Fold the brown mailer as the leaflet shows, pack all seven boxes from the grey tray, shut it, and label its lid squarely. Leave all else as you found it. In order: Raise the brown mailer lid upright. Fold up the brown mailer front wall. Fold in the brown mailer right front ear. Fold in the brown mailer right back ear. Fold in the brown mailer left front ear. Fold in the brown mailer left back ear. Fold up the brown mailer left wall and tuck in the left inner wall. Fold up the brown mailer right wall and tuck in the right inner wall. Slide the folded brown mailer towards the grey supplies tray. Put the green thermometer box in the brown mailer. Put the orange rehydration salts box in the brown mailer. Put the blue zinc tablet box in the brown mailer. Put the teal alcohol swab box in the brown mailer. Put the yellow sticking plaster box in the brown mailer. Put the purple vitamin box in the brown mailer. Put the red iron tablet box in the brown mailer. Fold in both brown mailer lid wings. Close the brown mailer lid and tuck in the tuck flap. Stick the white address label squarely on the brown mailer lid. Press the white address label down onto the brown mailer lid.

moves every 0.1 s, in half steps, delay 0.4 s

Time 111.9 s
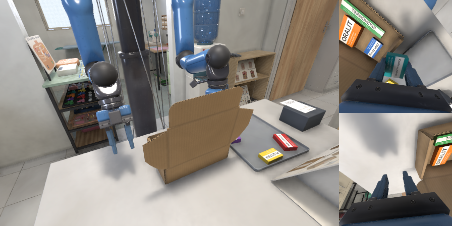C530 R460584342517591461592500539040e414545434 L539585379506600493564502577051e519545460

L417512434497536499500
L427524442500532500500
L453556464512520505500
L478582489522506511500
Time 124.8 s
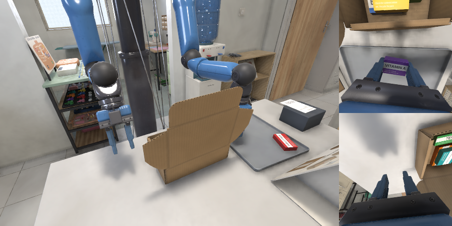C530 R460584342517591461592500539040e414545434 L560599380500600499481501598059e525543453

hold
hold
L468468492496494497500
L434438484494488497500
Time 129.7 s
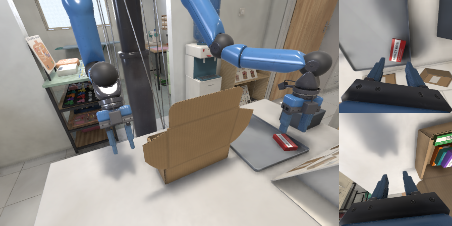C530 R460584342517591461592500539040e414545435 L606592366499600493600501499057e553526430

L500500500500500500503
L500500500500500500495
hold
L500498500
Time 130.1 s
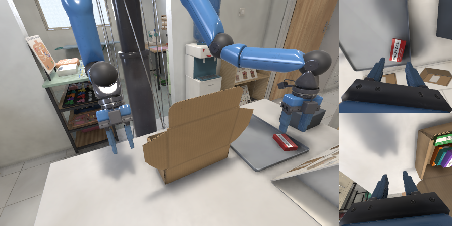C530 R460584342517591461592500539040e414545434 L606592366500600493600500499059e553526429

L498498501500500500505
hold
L500500500
hold
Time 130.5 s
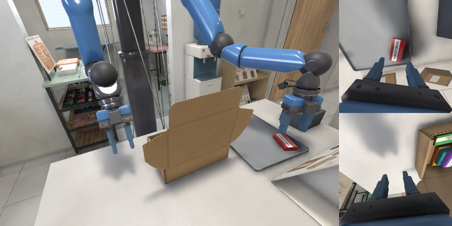C530 R460584342517591461592500539040e414545434 L606592366500600493600500499056e553526429

hold
L499540498500500500504
L499578498
L500580500500500500497
L500562500
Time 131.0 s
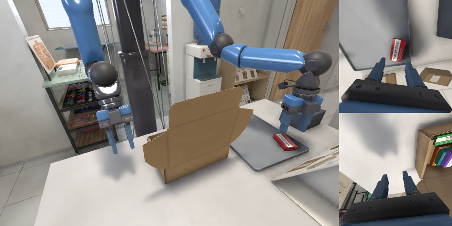C530 R460584342517591461592500539040e414545434 L606592366500600493600500499055e553526429

L498536501
L500510500499500498507
hold
L498500501500500500483
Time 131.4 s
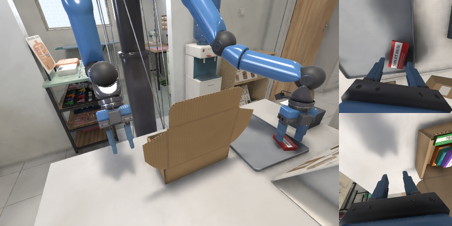C530 R460584342517591461592500539040e414545434 L606606366500600493600500499059e556522426

hold
hold
hold
hold
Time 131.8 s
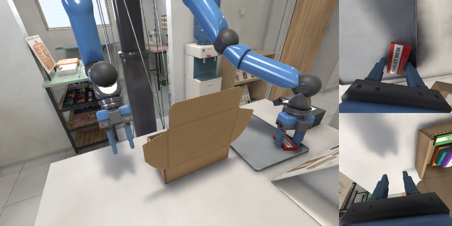C530 R460584342517591461592500539040e414545434 L606609366500600493600500499056e556522426

hold
L500492500
L500456500500500500494
L500424500
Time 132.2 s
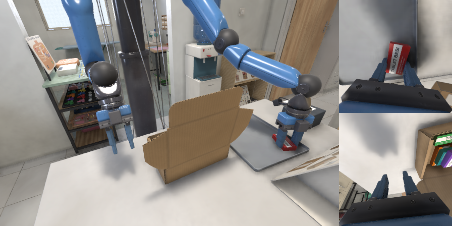C530 R460584342517591461592500539040e414545434 L606609366500600493600500499044e556522426

L498442501
L498478501
hold
hold
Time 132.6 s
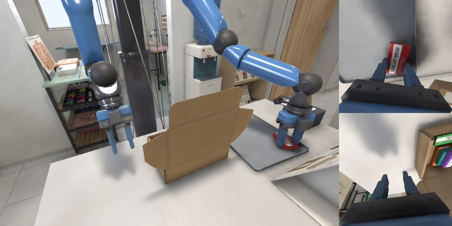C530 R460584342517591461592500539040e414545434 L606603366500600493600500499044e554525428

hold
hold
L457490510497494499500
L415482520496488500500
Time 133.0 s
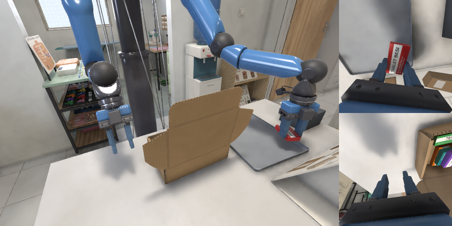C530 R460584342517591461592500539040e414545434 L606598366500600493600500499044e554525429

L399478524495486498500
L400474521495484498500
L401474519496484500500
L402474513496484500500
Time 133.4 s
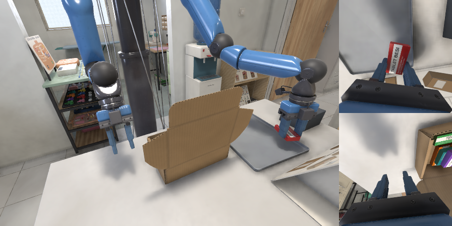C530 R461584342517591461592500539040e414545434 L600597367500600492600500502044e546532435

L401474507496484500500
L397474500496484500500
L398478493494484501500
L398482486494482501500
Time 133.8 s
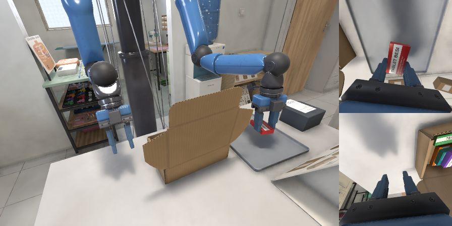C530 R460584342517591461592500539040e414545434 L578591371503599488599498514044e531540446

L400488476496484500500
L402494468496484500500
L409504459496484500500
L417516457497486502500
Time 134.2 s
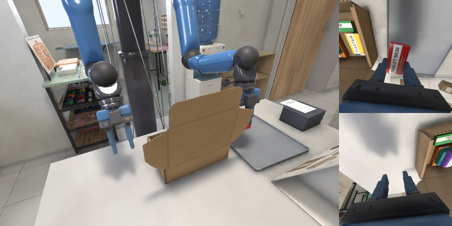C530 R460584342517591461592500539040e414545434 L559586371505599485597499524044e524543452

L441544471510492506500
L465568490523496512500
L486566496517498509500
L497550499505500504514
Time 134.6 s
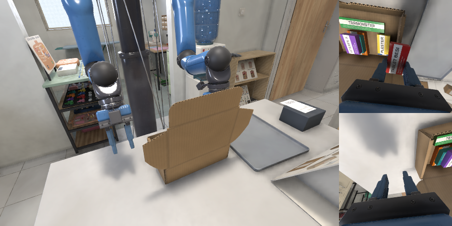C530 R460584342517591461592500539040e414545434 L536586363508598482593499538044e519543451

L499526503501502502511
L501506502500500500500
hold
L500498500
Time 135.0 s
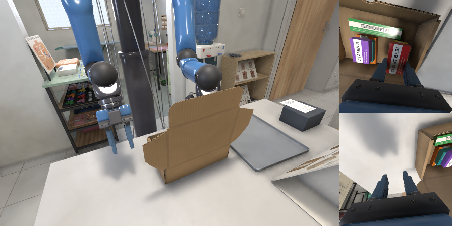C530 R460584342517591461592500539040e414545434 L529599361503600494591500541044e519541444

hold
L500492500497500499500
L503452498487500493500
R502496499499496498500 L512414498476504490500
